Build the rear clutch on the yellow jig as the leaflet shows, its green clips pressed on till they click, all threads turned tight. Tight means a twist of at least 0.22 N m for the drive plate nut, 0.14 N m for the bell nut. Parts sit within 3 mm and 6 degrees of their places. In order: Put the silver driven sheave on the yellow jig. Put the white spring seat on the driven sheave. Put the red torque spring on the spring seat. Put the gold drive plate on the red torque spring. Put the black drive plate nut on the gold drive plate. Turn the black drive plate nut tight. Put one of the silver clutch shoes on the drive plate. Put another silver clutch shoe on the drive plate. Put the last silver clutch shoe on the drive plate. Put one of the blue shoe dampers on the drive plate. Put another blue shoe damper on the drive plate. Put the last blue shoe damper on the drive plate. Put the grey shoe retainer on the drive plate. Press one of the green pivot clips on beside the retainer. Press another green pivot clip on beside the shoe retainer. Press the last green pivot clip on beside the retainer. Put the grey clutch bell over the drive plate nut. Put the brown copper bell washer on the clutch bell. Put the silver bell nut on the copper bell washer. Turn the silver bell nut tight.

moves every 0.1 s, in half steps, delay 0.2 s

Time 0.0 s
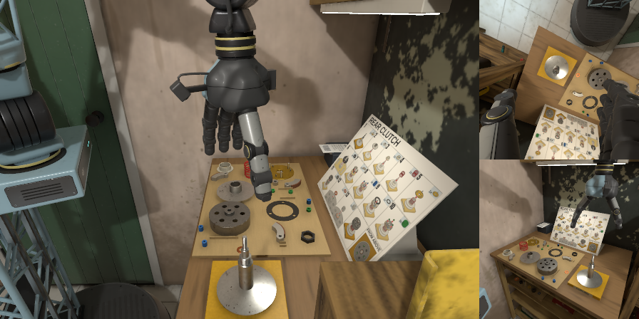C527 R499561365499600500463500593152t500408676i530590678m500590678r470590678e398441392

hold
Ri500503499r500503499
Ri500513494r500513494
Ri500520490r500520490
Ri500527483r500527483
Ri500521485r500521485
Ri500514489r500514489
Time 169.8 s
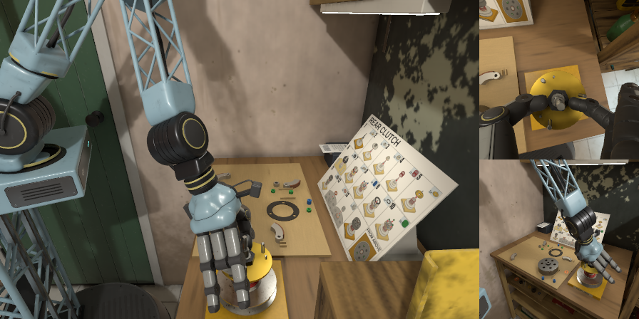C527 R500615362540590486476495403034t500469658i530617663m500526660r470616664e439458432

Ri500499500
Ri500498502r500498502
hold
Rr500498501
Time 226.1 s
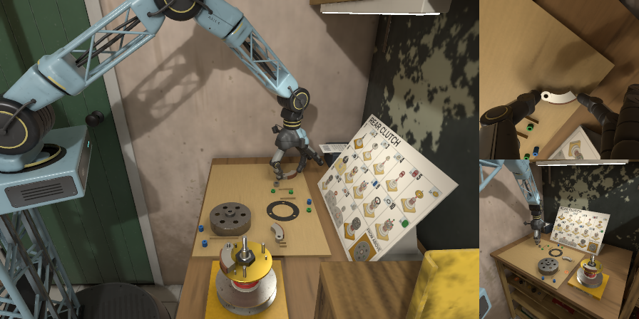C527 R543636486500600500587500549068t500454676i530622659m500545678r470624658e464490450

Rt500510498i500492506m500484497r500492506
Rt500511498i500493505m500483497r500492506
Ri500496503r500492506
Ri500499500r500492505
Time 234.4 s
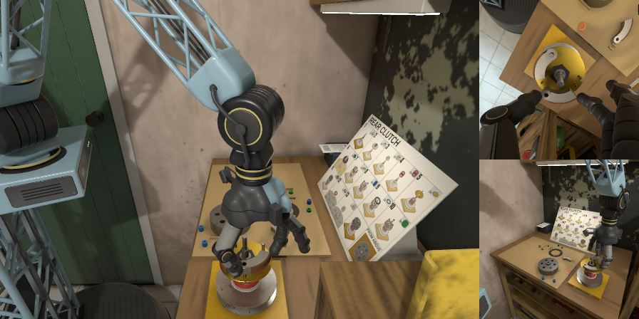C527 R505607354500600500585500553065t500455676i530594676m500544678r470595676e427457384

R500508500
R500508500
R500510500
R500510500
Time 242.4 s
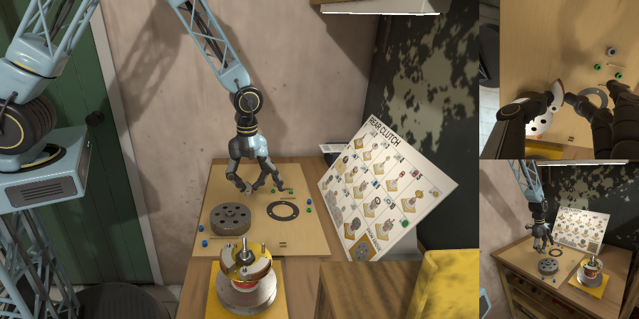C527 R502626449500600499599500516017t500479675i530595677m500519677r470595676e440460438

R488538519
R495530507
R498518502
R500508498
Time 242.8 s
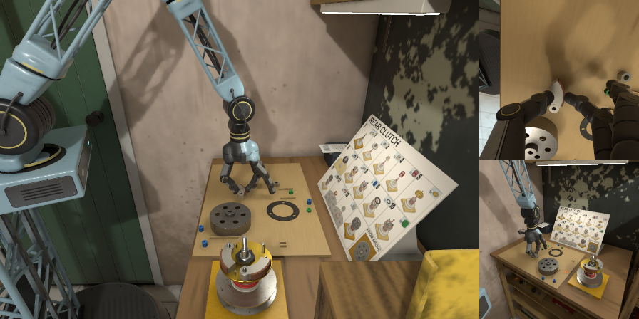C527 R498635457500600500599500516017t500479675i530595677m500519677r470595676e444464442

hold
hold
hold
Rt500506498m500490497
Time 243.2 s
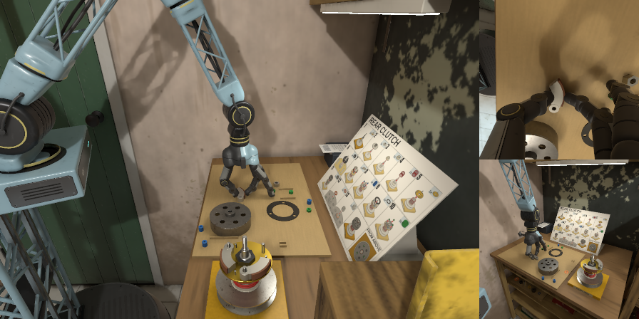C527 R498636456500600500599500516017t500479675i530595677m500519677r470595676e445465442

R500500500500498500500t500499500m500499500
Rm500501500
hold
Rt500500499m500501500
Rt500499500
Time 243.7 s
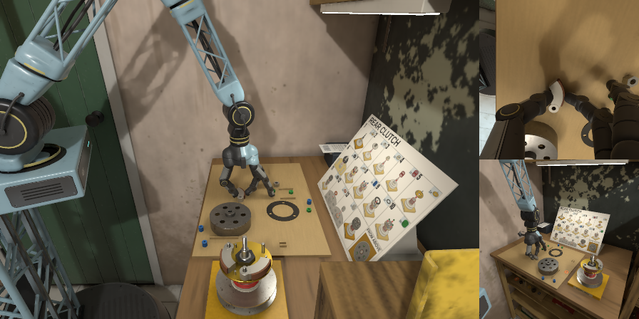C527 R498637456500600500599500516021t500477676i530595677m500521678r470595676e445465442

Rt500495500i500502499m500505500r500502499
Rt500493500i500515491m500507500r500515492
Ri500517491r500519489
Rt500497500i500516490m500503500r500519488
R500494500i500516489r500515489
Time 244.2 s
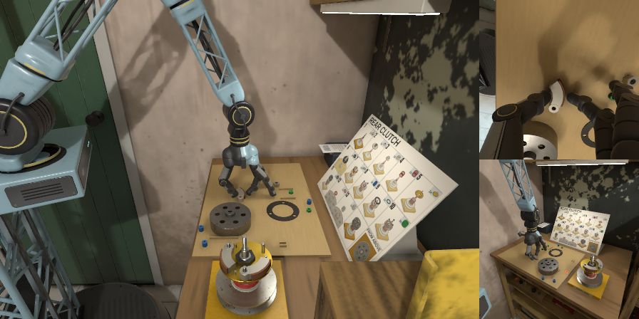C527 R498637456500600500599500516033t500471676i530607670m500527678r470607670e445465442

R500484500i500512491r500511491
R500474500500494500500i500509493r500507494
R500472500500484500500
R500478500500468500500t500496500m500504500
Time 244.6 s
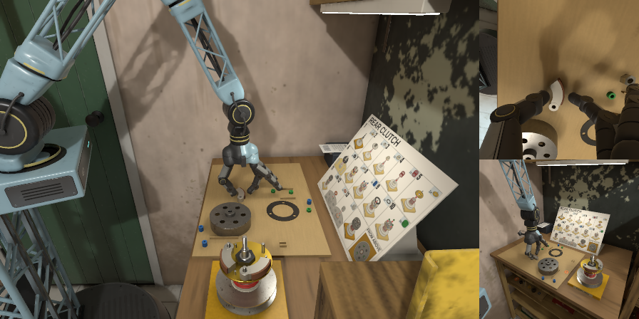C527 R498634457500600500598500518034t500470676i530623659m500527678r470623659e443463441

R500484500500454500500t500493500i500501499m500508500r500501499
R500490500500446500500t500490500i500501499m500510500e500496465
R500492500500442500500t500489500m500511500e502498465
R500492500500440500500t500488500m500511500e503498467
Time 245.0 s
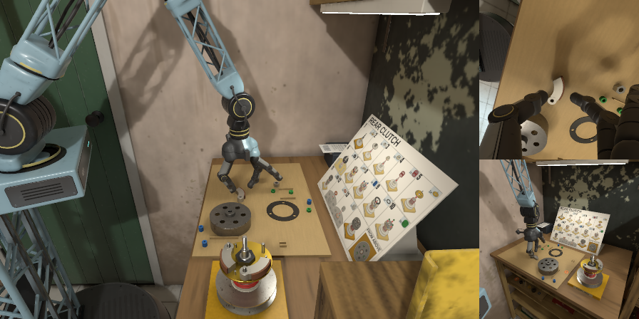C527 R498630457500600500589500545047t500464676i530623658m500534678r470624657e442461436

R500490502500440498500t500488500i500502498m500512500e501498469
R498492500500442498500m500508500
R496494499500442500500
R494496499500442500500
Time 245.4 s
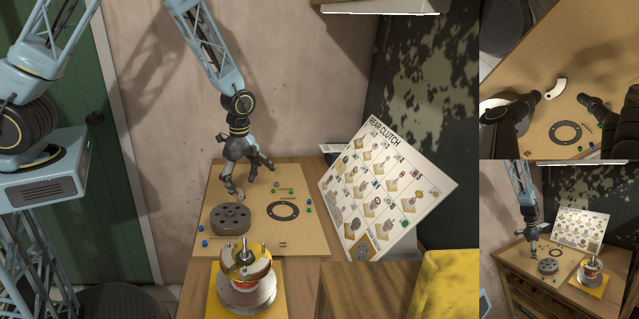C527 R498628457501600500563500578073t500452676i530623659m500547678r470624657e442461430

R494500499500442500500
R494502499500444500500
R496504499500448500500
R496504501500454500500
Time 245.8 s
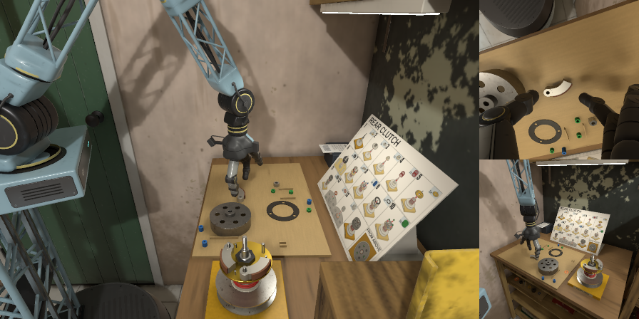C527 R497628457500600500526500596076t500450676i530623659m500548678r470624657e443461424

R498504500500462500500
R500504500500470500500
R500504500500476500500
R500504500500484500500
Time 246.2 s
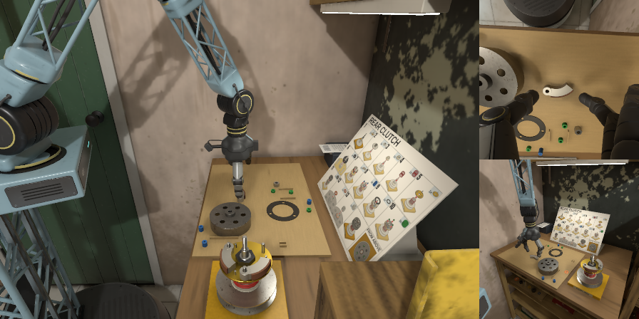C527 R497629457500600500496500600076t500450676i530623659m500548678r470624657e444462420

R500506500500492500500
R500506500500496500500
hold
R500502500
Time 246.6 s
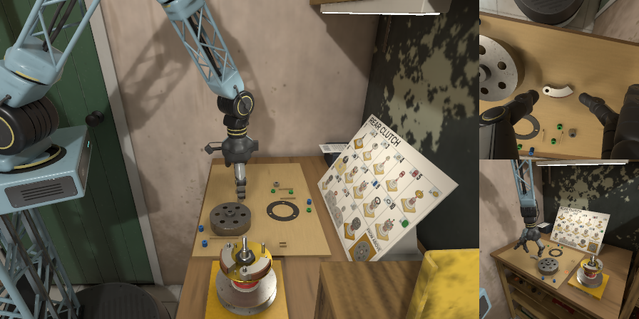C527 R497630457500600500490500599076t500450676i530623659m500548678r470624657e445463419

hold
hold
hold
R500512500500502500500
R502526500
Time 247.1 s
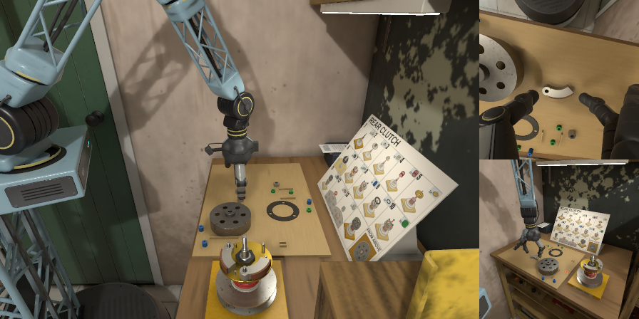C527 R497631457500600500489500599076t500450676i530623659m500548678r470624657e446464420

R504530499500502500500
R502524500
hold
hold
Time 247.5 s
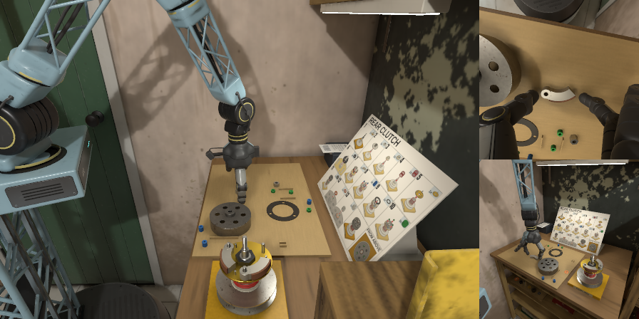C527 R497636456500600500491500600076t500450676i530623659m500548678r470624657e449467421

R500500500
Rt500502500i500502498m500498500
Rt500505500m500495500
hold
Rt500505500m500495500
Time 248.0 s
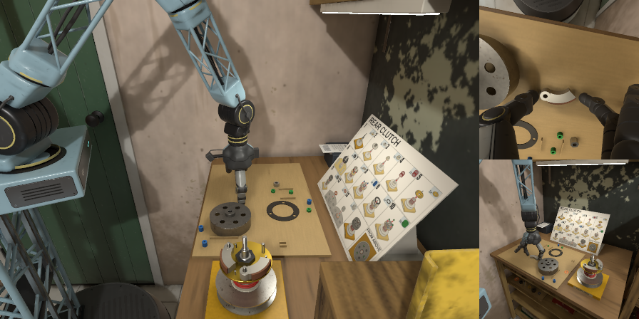C527 R497636457500600500491500600074t500450676i530622659m500548678r470624657e449467421

Rt500501500m500499500
Rt500504500i500502498m500493499r500498502
Rt500507499i500498502m500487498r500494505
Rt500510498i500494505m500484497r500493506
Rt500510499i500492507r500492506
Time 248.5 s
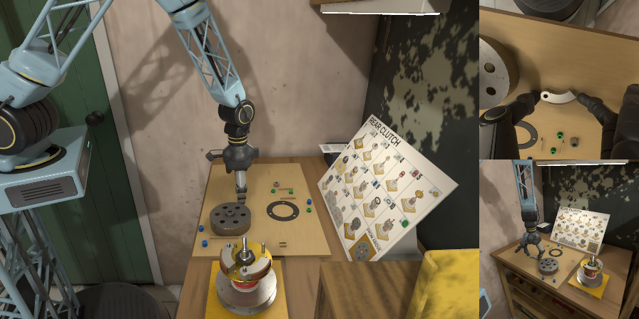C527 R497636457500600500491500600067t500453676i530621661m500544678r470622659e449467421

Rt500511499i500492506m500484498r500492506
Ri500493505r500492506
Ri500494504r500492505
Ri500495503m500484497r500492505
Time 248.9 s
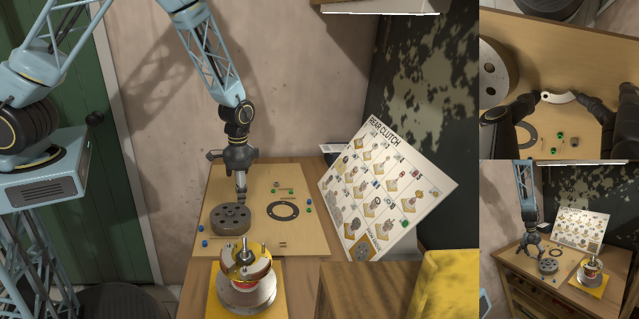C527 R497636457500600500491500600066t500454676i530611668m500543678r470613666e449467421

Ri500496502r500492505
R500492500t500514498i500496502m500479496r500492505
R500482500500498500500i500495503m500478496r500492504
R500462490500494500500i500494503m500478495r500493503
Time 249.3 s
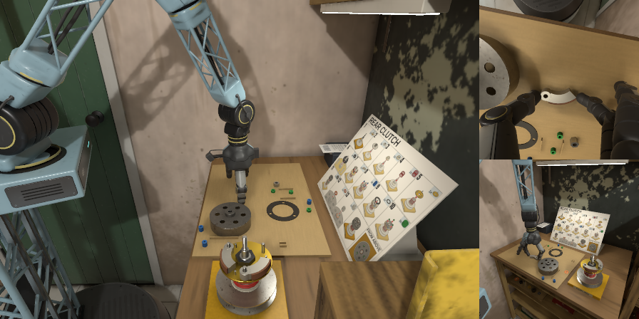C527 R497636457500600500491500600066t500454676i530605672m500543678r470603672e449467421

R501446475500486500500r500495502
R504432452500480500500
R506428429500474500500t500515498i500497501r500498501
R506432410500472500500
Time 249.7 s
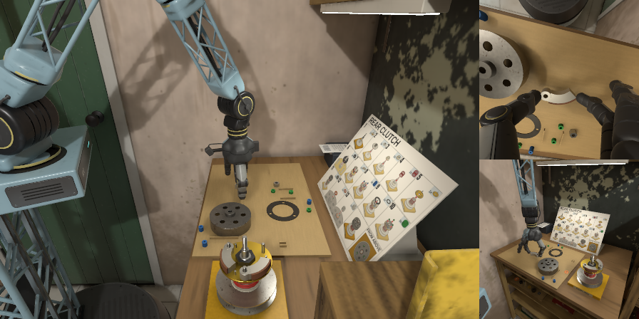C527 R497626452500600500482500598066t500454676i530599675m500543678r470596675e443461415

R507438402498470500500i500496501
R508440400498470500500
R508442400500470500500
R507446396500470500500
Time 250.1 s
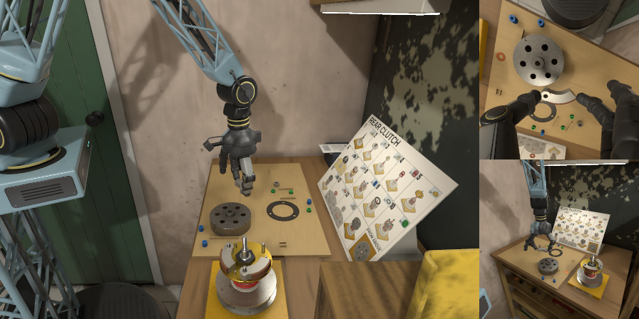C527 R499613433500600500462500593065t500455676i530595676m500543678r470595676e431455400

R507448396500470500500
R509450395498470500500
R509452393498470500500
R508456392498470500500
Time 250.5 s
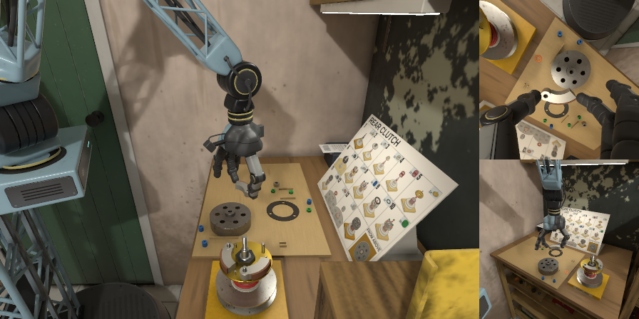C527 R501602412500600500443500582065t500454676i530594676m500543678r470595676e421452388

R510460391500470500500
R508470390500470500500
R510486389500472500500
R508504398498474498500
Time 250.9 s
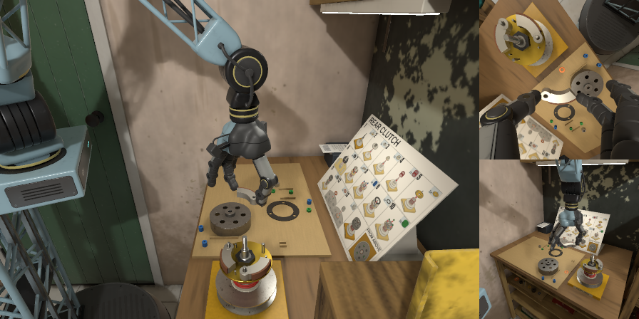C527 R502594387500600501425499566065t500454676i530594676m500543678r470595676e413452377

R507522414498476498500
R505534439498480498500
R503540469500486500500
R502534489e513520477
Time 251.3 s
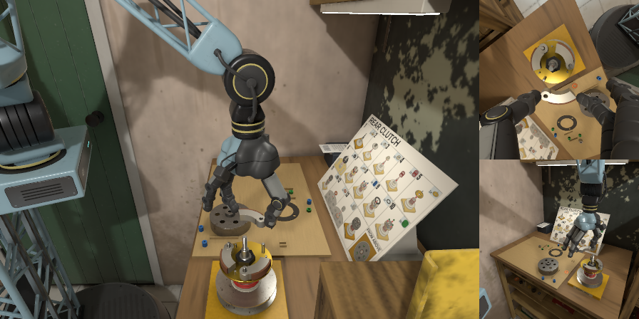C527 R504597372500600500416500555065t500454676i530594676m500543678r470595676e412457367

R500520498498498500500
R498508500
hold
hold
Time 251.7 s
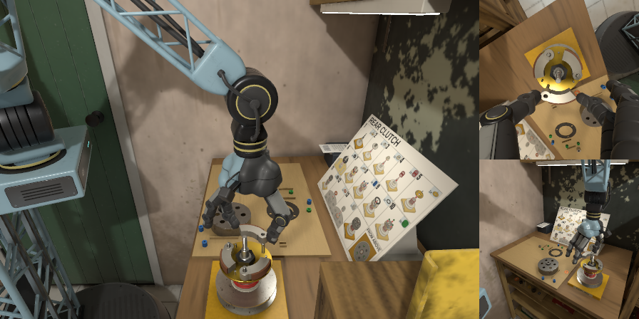C527 R504603371500600500414500552065t500454676i530594676m500543678r470595676e415459364

hold
R500500500
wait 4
R500500498500498500500
hold
R499500496500496500500
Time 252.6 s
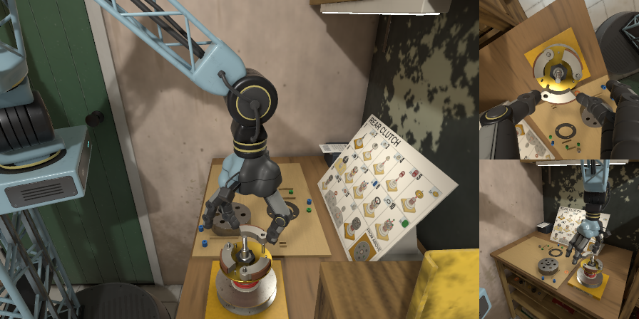C527 R504603371500600500414500552065t500454676i530594676m500543678r470595676e415459364

R500500498
R500504498
R500508500
R500510500
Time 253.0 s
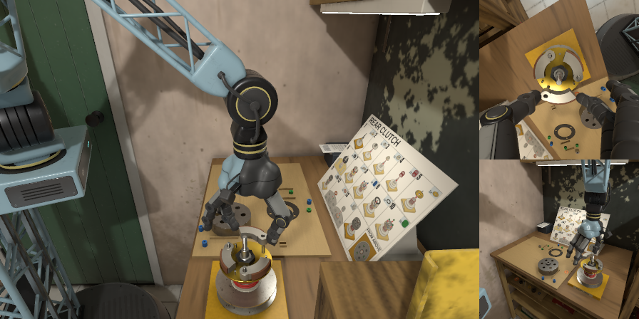C527 R504603370500600500413500550065t500454676i530594676m500543678r470595676e415460363

R500510500
R500510500
R500510500
R500510500
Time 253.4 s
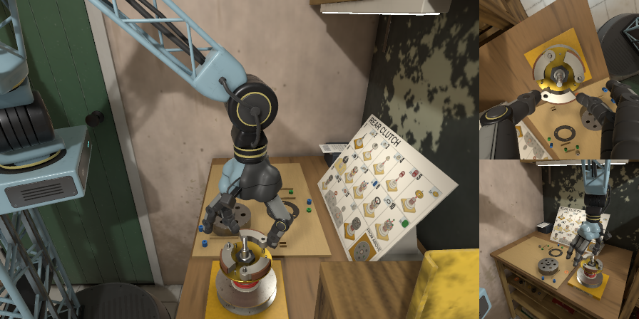C527 R504606370500600500413500550065t500454676i530594676m500543678r470595676e416461363

R498510500
R498510502
R500510502
R500510502
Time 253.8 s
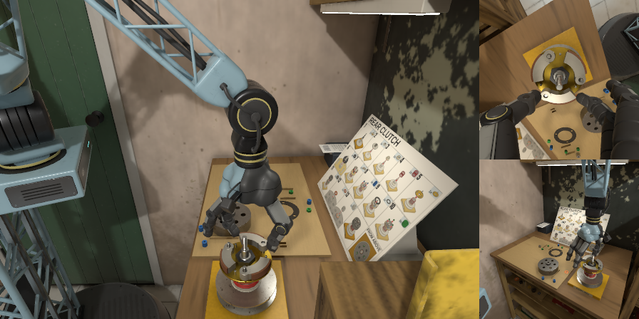C527 R504608370500600500414500550065t500454676i530594676m500543678r470595676e417462362

R500510500
R500508500
R500506500
hold
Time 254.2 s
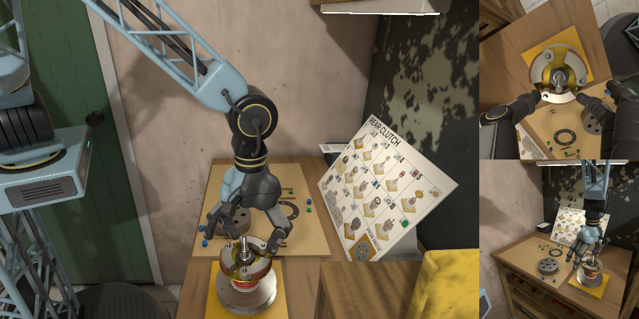C527 R504610370500600500413500550065t500454676i530594676m500543678r470595676e418463362

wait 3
Rt500511498m500484497
Rt500504499m500494499
Rt500499500m500501500
R500498500
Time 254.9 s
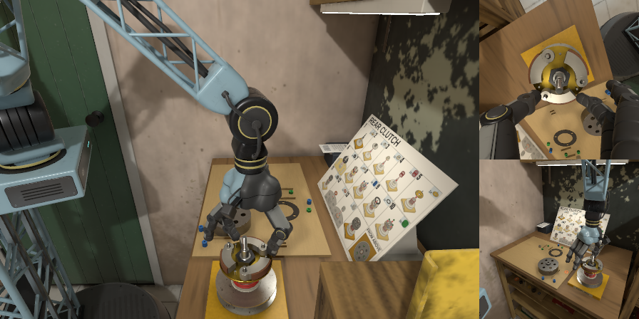C527 R504610370500600500413500550067t500454676i530594676m500544678r470595676e419463362

R500488500t500499500
R500474500t500499500m500501500
R498456500t500497500i500502499m500503500r500502499
R498446502t500496500i500511495r500511494
R500446502i500516491m500503500r500517491
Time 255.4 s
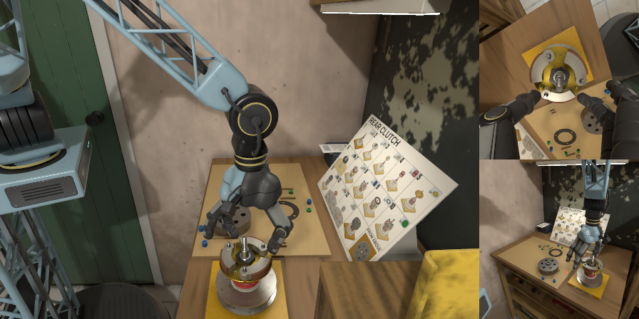C527 R504607370500600500414500550069t500453676i530594676m500545678r470595676e416461363

R500454500i500520488r500517490
R500468500i500518488r500515490
R500478500i500514490r500513490
Rr500510492
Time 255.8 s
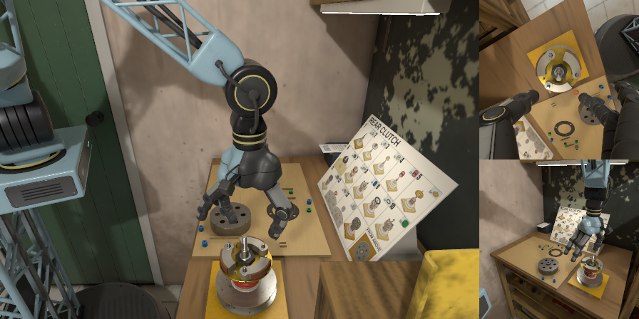C527 R504597370500600500413500550076t500449676i530613666m500548678r470612667e411457366

Ri500504497
Ri500502498
hold
Rr500501499
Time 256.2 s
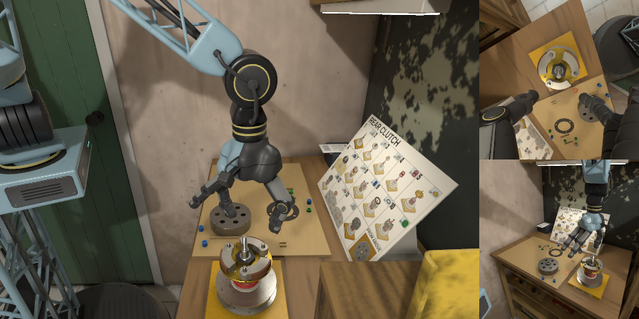C527 R504595370500600500413500550076t500449676i530624657m500548678r470624658e411456366

Rt500498501m500502501
Rt500487504m500512503
Rt500477504m500527503
Rt500467501m500535500
Rt500472498m500529497
